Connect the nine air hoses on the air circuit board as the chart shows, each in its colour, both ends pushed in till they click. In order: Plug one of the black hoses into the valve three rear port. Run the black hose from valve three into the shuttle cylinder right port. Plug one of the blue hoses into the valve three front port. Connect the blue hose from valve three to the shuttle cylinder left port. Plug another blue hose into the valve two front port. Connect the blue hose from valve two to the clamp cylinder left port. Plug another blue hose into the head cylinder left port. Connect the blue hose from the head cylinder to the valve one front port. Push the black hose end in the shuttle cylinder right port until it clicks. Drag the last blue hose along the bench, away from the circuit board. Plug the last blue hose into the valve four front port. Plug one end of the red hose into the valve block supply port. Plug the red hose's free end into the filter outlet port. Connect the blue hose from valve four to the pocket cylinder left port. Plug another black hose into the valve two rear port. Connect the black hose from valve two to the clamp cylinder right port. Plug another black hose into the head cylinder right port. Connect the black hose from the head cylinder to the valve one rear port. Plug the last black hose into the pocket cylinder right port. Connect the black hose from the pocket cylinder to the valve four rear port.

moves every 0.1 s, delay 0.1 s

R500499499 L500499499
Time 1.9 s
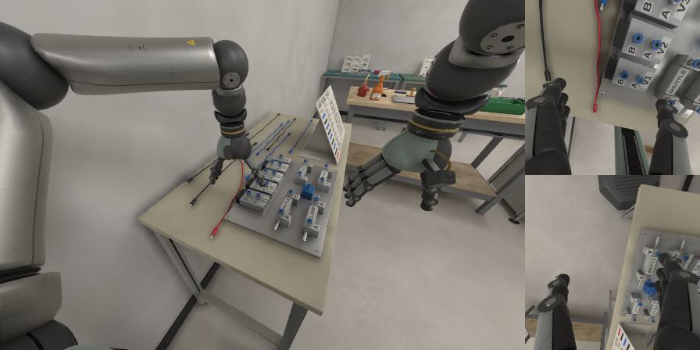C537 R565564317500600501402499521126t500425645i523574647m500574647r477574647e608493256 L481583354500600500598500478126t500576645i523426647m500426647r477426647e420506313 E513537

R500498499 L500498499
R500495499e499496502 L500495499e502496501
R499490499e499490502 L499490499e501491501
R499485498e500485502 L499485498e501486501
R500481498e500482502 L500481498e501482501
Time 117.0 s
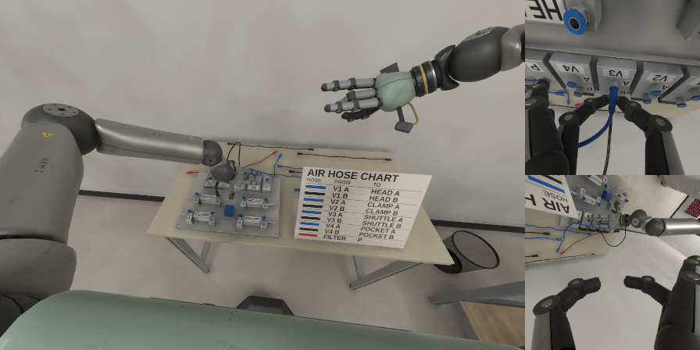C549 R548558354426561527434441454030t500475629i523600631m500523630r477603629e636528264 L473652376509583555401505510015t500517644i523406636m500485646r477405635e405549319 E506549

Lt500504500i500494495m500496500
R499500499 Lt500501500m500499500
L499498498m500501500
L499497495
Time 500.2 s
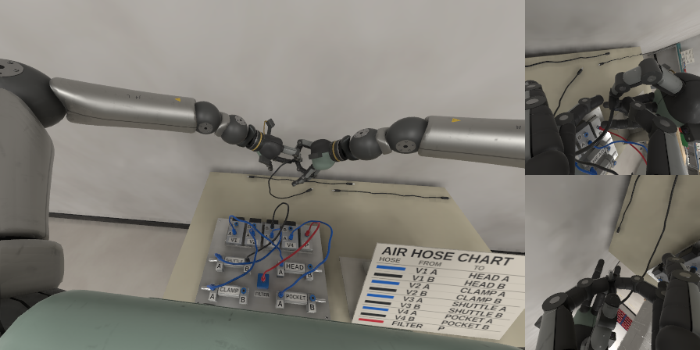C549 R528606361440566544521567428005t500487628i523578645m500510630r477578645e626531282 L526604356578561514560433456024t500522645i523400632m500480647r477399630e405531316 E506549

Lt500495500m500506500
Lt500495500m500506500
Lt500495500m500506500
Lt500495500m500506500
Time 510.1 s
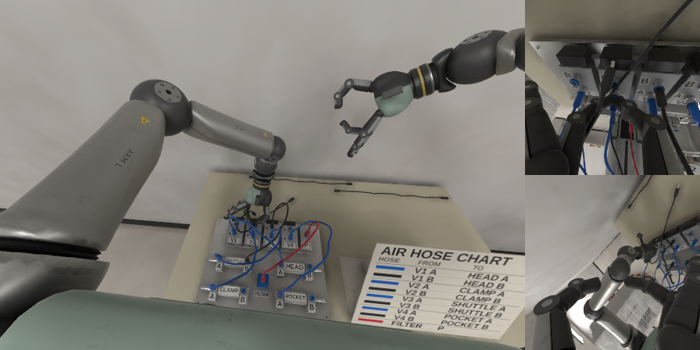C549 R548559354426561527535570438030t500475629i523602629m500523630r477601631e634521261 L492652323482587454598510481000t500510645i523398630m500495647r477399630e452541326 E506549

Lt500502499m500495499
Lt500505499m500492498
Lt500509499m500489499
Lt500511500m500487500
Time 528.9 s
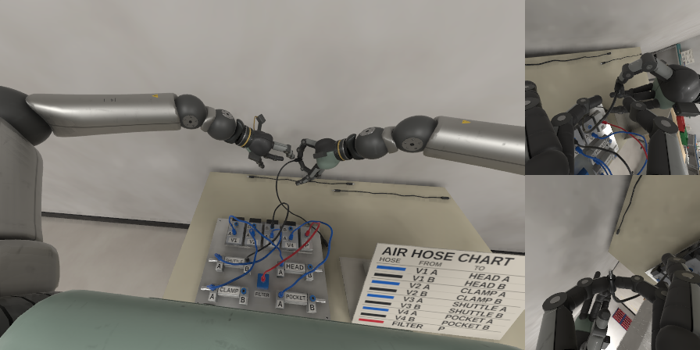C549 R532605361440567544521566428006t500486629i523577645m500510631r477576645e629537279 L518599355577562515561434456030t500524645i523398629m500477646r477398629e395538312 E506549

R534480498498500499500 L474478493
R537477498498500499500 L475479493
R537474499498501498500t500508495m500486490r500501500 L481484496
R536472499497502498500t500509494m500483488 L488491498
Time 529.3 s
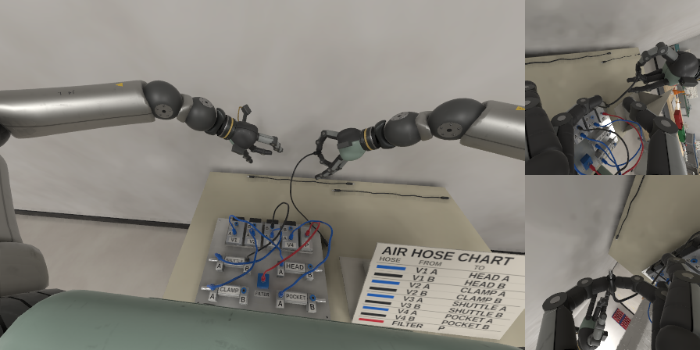C549 R548596361441569542522564427006t500486629i523577645m500510631r477576645e635534271 L507590353577561515561434456030t500524645i523398629m500477646r477398629e386535305 E506549

R536469499497503498500t500511493m500481486 L494495499
R535466498497504498500t500513492m500479484
R534465497497504498500t500514491m500477482
R534465497497504498500t500515490m500475480e501486489
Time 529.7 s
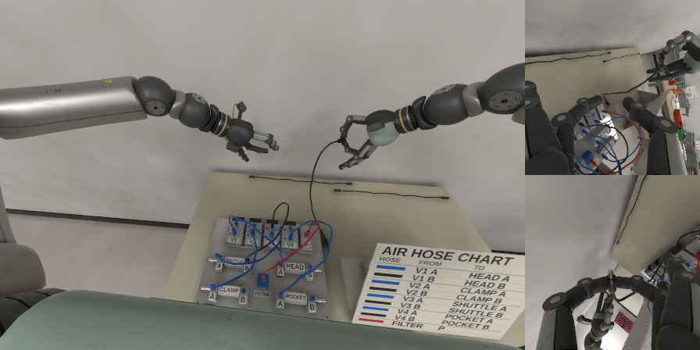C549 R563582360445572542520560423006t500486629i523577645m500510631r477578645e638531262 L505589353577562515561434456030t500524645i523398629m500477646r477398629e383535302 E506549

R532467496497503498500
R531467496498503498500
R529469495498502499500
R528470494499502499500
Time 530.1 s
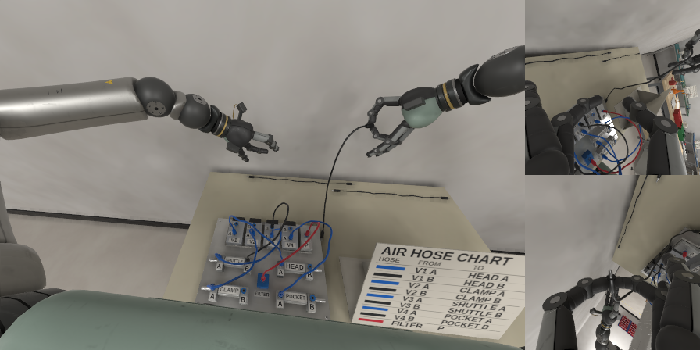C549 R578569359448575542517557420006t500486629i523577645m500510631r477578645e639527257 L505589353577562514561434456030t500524645i523398629m500477646r477398629e383535302 E506549

R528470493499501499500
R527470493499501499500t500514491m500477483
R527470493499501499500t500515490m500476481
R526471493499501499500e493483500
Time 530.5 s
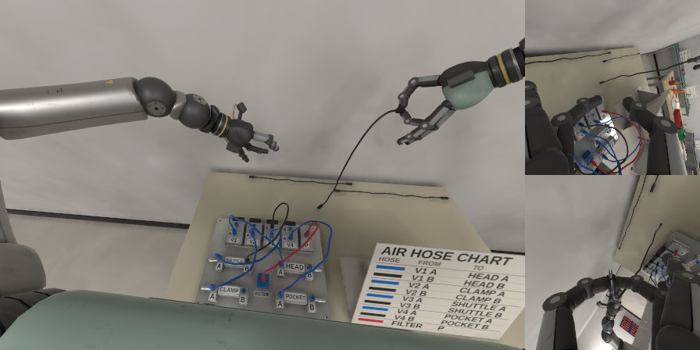C549 R590556357450576542516556419006t500486629i523577645m500510631r477578645e638523254 L505589353577562514561434456030t500524645i523398629m500477646r477398629e383535303 E506549

R524473493498501499500m500475480
R522475494t500514491m500477483
R516481495t500515490m500476481
R509488497t500514491m500477483 L499499499
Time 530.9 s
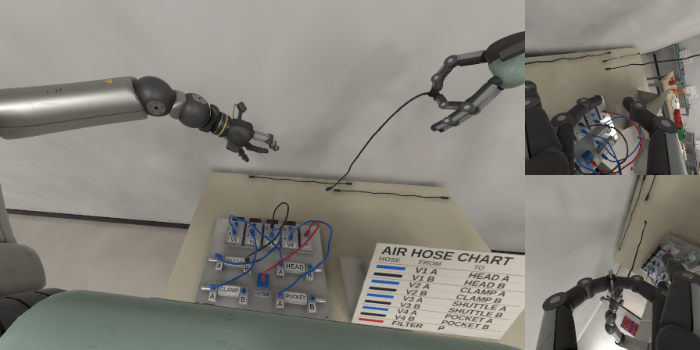C549 R601545354451577541516555418006t500486629i523577645m500510631r477578645e636517253 L505589353577562515561434456030t500524645i523398629m500477646r477398629e383535302 E506549

R503494498t500513492m500479485r500499501
Rt500509494i500498501m500484489r500497501
Rt500507496m500487492r500498501
Ri500499501r500499500
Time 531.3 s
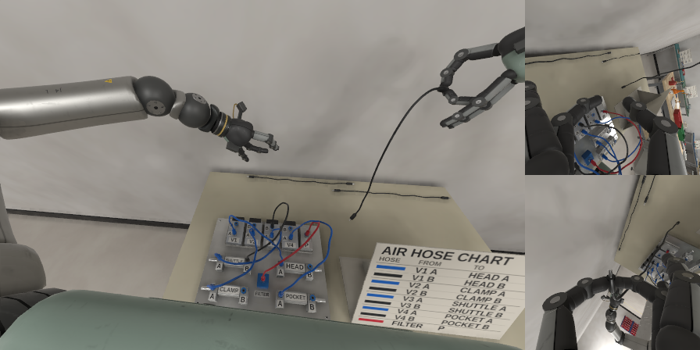C549 R603543354451577541516554418006t500486629i523576645m500510631r477576646e635515253 L505589353577562515561434456030t500524645i523398629m500477646r477398629e383535302 E506549

Ri500501500r500501500
hold
hold
hold
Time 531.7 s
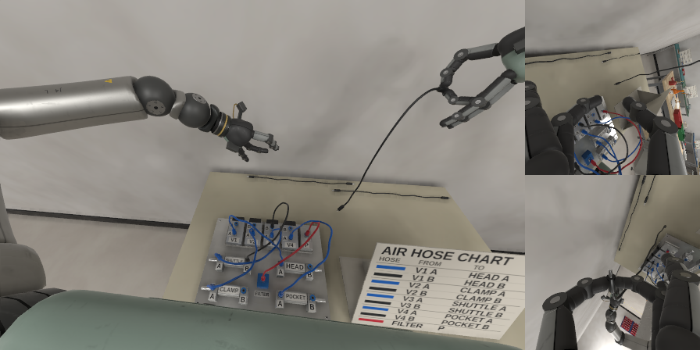C549 R603543354451577541516554418006t500486629i523577646m500510631r477577646e635515253 L505589353577562515561434456030t500524645i523398629m500477646r477398629e383535302 E506549

hold
hold
Rm500487491r500501499
hold
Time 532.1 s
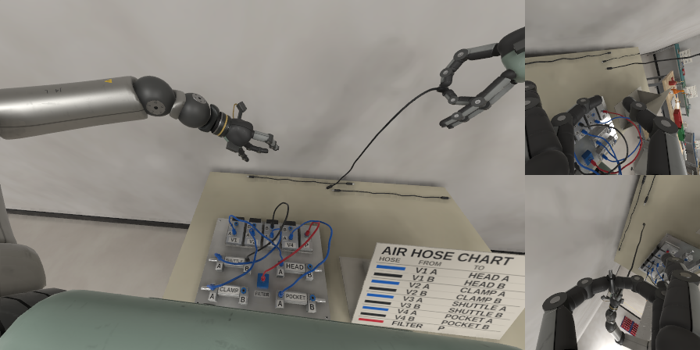C549 R603543354451577541516554418006t500486629i523577646m500510631r477577646e635515253 L505589353577562515561434456030t500524645i523398629m500477646r477398629e383535302 E506549

hold
hold
hold
hold
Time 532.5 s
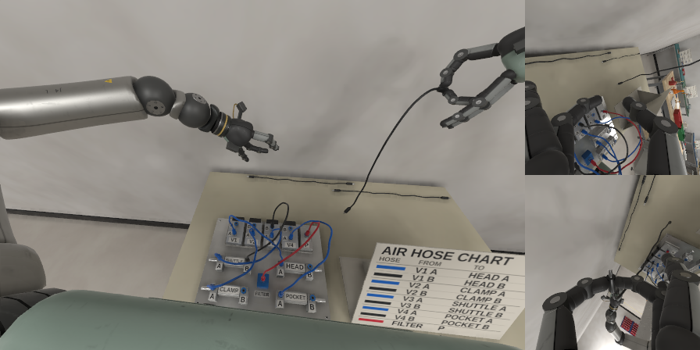C549 R603543354451577541516554418006t500486629i523577646m500510631r477577645e635515253 L505589353577562515561434456030t500524645i523398629m500477646r477398629e383535302 E506549

hold
hold
hold
hold
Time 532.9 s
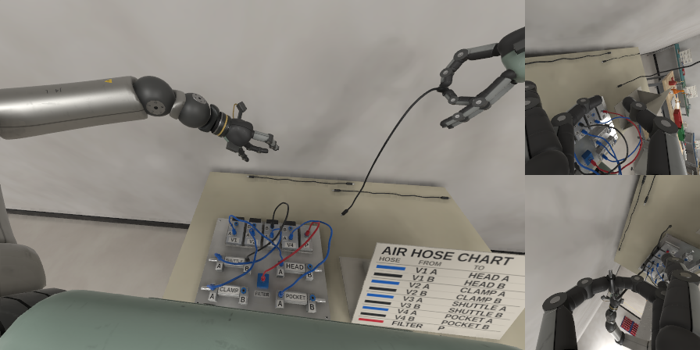C549 R603543354451577541516554418006t500486629i523577646m500510631r477577645e635515253 L505589353577562515561434456030t500524645i523398629m500477646r477398629e383535302 E506549

hold
hold
hold
hold
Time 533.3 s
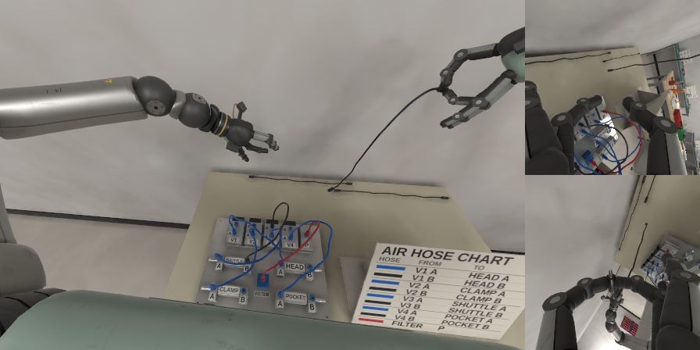C549 R603543354451577541516554418006t500486629i523577646m500510631r477577645e635515253 L505589353577562515561434456030t500524645i523398629m500477646r477398629e383535302 E506549

hold
hold
hold
hold
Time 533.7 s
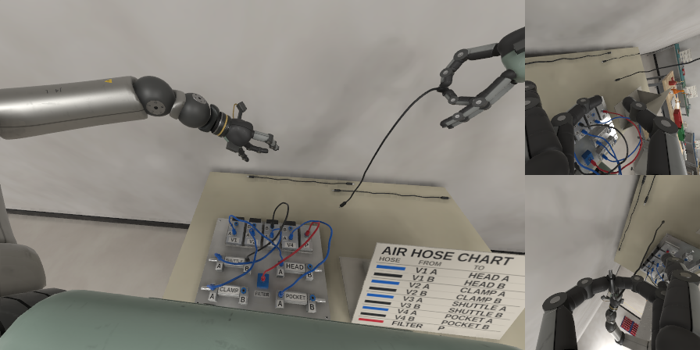C549 R603543354451577541516554418006t500486629i523577646m500510631r477577645e635515253 L505589353577562515561434456030t500524645i523398629m500477646r477398629e383535302 E506549

hold
hold
hold
hold
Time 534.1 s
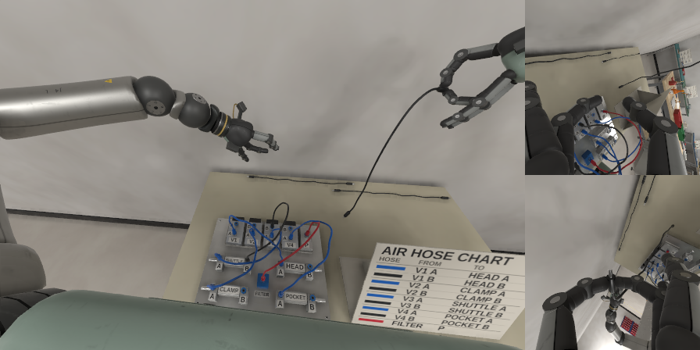C549 R603543354451577541516554418006t500486629i523577646m500510631r477577645e635515253 L505589353577562515561434456030t500524645i523398629m500477646r477398629e383535302 E506549

hold
hold
hold
hold
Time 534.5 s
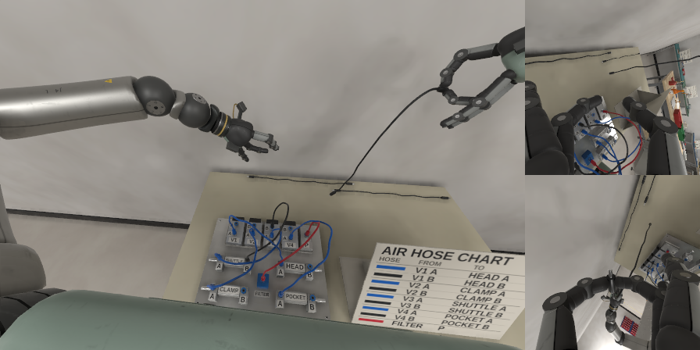C549 R603543354451577541516554418006t500486629i523577646m500510631r477577645e635515253 L505589353577562515561434456030t500524645i523398629m500477646r477398629e383535302 E506549

hold
hold
hold
hold
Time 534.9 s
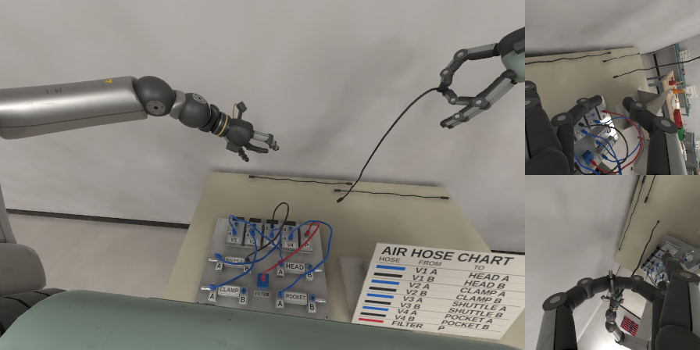C549 R603543354451577541516554418006t500486629i523577646m500510631r477577645e635515253 L505589353577562515561434456030t500524645i523398629m500477646r477398629e383535302 E506549

hold
hold
hold
hold
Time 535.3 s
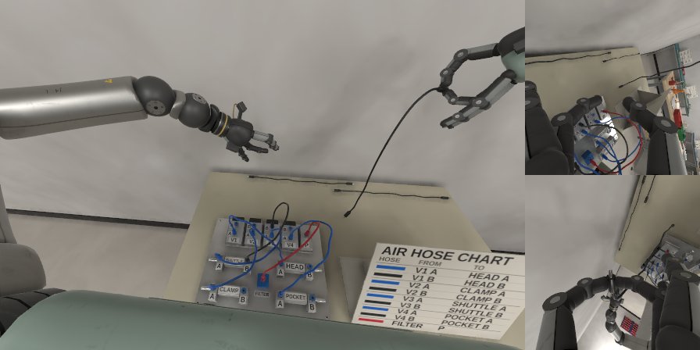C549 R603543354451577541516554418006t500486629i523577646m500510631r477577645e635515253 L505589353577562515561434456030t500524645i523398629m500477646r477398629e383535302 E506549

hold
hold
hold
hold
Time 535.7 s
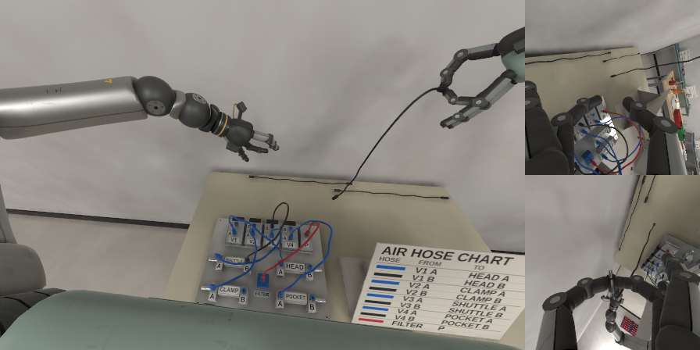C549 R603543354451577541516554418006t500486629i523577646m500510631r477577645e635515253 L505589353577562515561434456030t500524645i523398629m500477646r477398629e383535302 E506549

hold
hold
hold
hold
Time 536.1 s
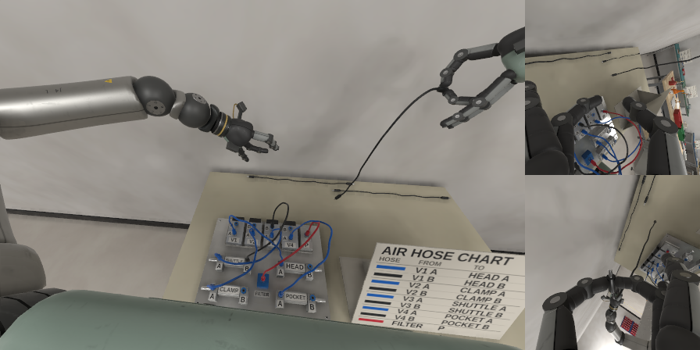C549 R603543354451577541516554418006t500486629i523577646m500510631r477577645e635515253 L505589353577562515561434456030t500524645i523398629m500477646r477398629e383535302 E506549

hold
hold
hold
hold
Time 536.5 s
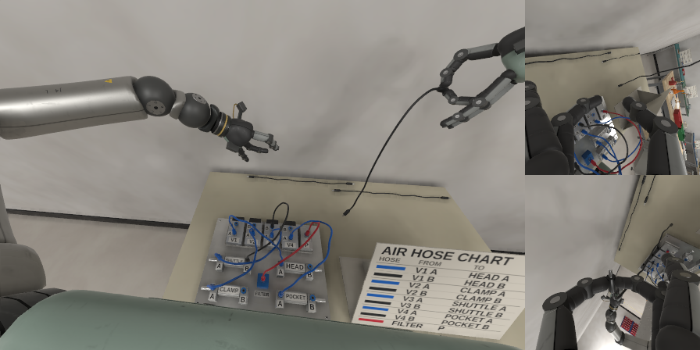C549 R603543354451577541516554418006t500486629i523577646m500510631r477577645e635515253 L505589353577562515561434456030t500524645i523398629m500477646r477398629e383535302 E506549

R501501499
R505503499500499500500
R510506500499498500500
R514509501499498499500
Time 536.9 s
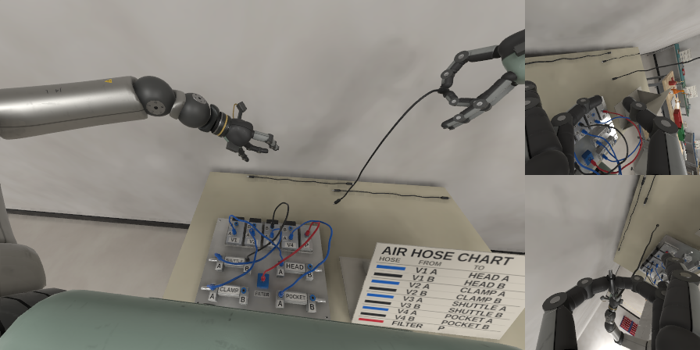C549 R604544354451577540517554418006t500486629i523577646m500510631r477577645e635515254 L505589353577562515561434456030t500524645i523398629m500477646r477398629e383535302 E506549

R516512502499497499500
R515514501500496500500
R509517501500497500500
R500519500500498500500
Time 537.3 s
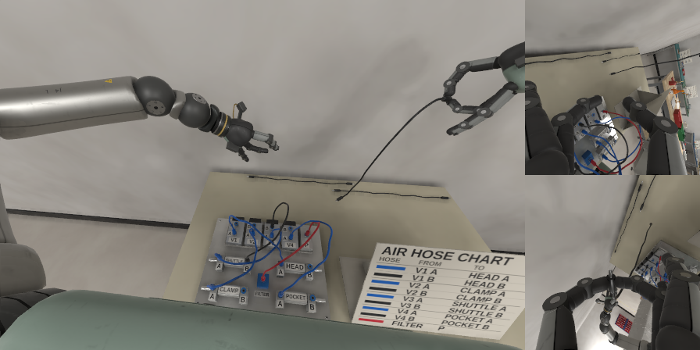C549 R611550355449578537521553418006t500486629i523577646m500510631r477577645e634515256 L505589353577562515561434456030t500524645i523398629m500477646r477398629e383535302 E506549

R490522500500498500500
R482524500501498500500
R478524500501498500500
R476523500501498501500t500508495m500486490
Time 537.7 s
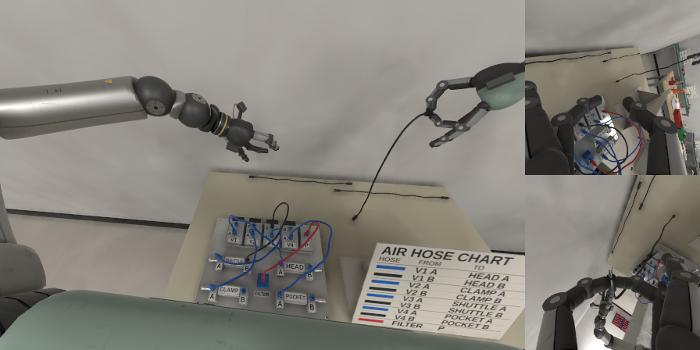C549 R606561356448578536524554419006t500486629i523577646m500510631r477577645e637520256 L505589353577562515561434456030t500524645i523398629m500477646r477398629e383535302 E506549

R471522500502499501500e505512497
R468522500502499501500
R465521500502499502500
R463521500502499502500t500510494i500501499m500484489
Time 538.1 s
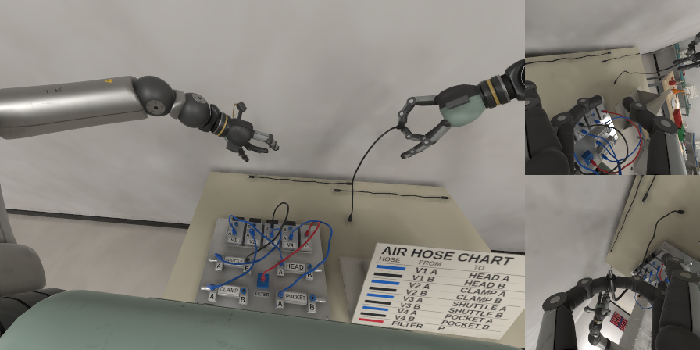C549 R594571357446576536525555421006t500486629i523577646m500510631r477577645e639526254 L505588353577562515561434456030t500524645i523398629m500477646r477398629e383535302 E506549

R463520501503499502500t500511493m500481487
R463520501t500513492m500479485
R462521500502499502500t500514491m500477483
R463520500503499502500t500516489m500475480
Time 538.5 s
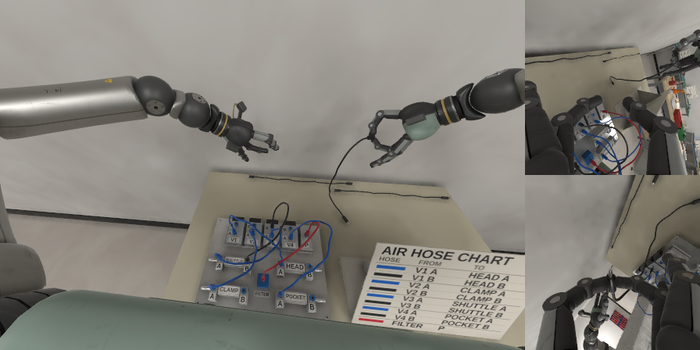C549 R578580358444574538525558422006t500486629i523578645m500510631r477577645e640531256 L505588353577562515561434456030t500524645i523398629m500477646r477398629e383534302 E506549

R463520501e497502512
R462519501502500501500e495500515
R462519501503500502500e494501516
R462519501e493503519
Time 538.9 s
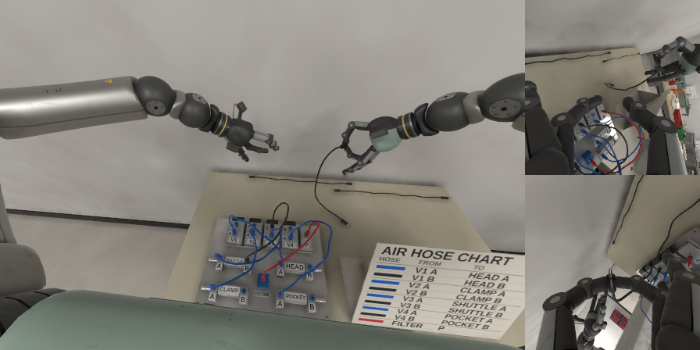C549 R562589359442571540524561425006t500486629i523578645m500510631r477577645e639532261 L505589353577562515561434456030t500524645i523398629m500477646r477398629e383534302 E506549

R461519501502500501500
R462519501502500501500t500514490i500499501m500477482
R462519502502500502500t500515490
R462518502502500502500t500514490
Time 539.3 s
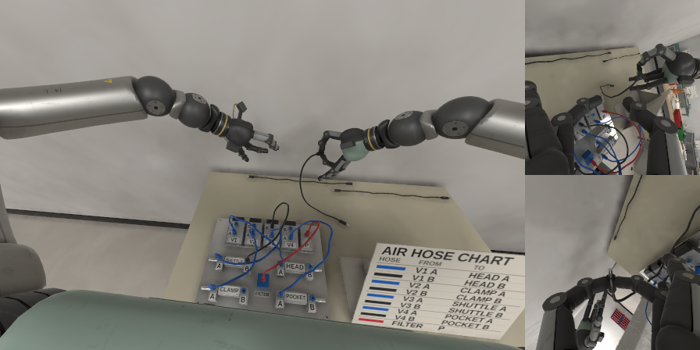C549 R545598360441569542523564426006t500486629i523578645m500510631r477577645e635534269 L505589353577562515561434456030t500524645i523398629m500477646r477398629e383534302 E506549

R466517501502500501500t500515490
R470514500502500501500t500516489m500476480e486503522 L500500499
R478510500502501501500t500514490m500477482 L503502499
R486507499t500511493i500498500m500482487r500498501 L508505500
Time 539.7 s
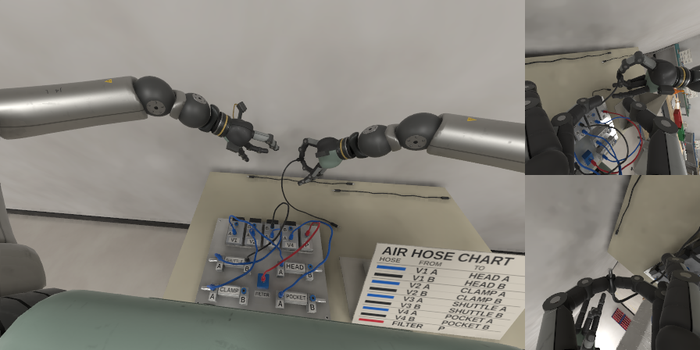C549 R531605361440567543522566428006t500486629i523577646m500510631r477577645e630536279 L505589353577562515561434456030t500524645i523398629m500477646r477398629e384535302 E506549

R494503499t500507496i500498501m500487492r500497501 L513509501
Ri500499500r500498501 L517512502e515501513
Ri500501500r500500501 L520515502
Rr500501500 L520515502
